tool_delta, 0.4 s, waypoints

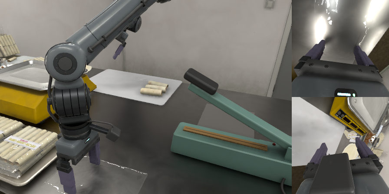R -187 258 1036, -55 82 -15, -79 -57 -22, 94. L -153 415 419, 0 100 0, -36 0 -93, 94. Base. Camera 433, 0 43 90, 100 -1 0

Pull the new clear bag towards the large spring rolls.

R500500500 L499499507500500500500 B500500500
